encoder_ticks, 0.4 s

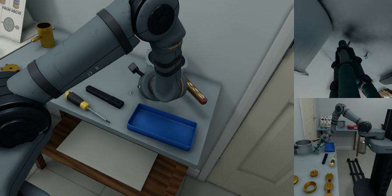R joints -15 49 54 110 79 55 -84, 679 -10 32, 60 48 -64, -50 -40 -77, 11. Torso joints 720. Base. Camera 66 -242 592, 68 23 -69, 41 -91 10
1872,2607,2665,3302,2949,2675,1094,11,720,0,0,2048

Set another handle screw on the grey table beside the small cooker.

1865,2613,2678,3297,2963,2670,1082,8,720,0,0,2048
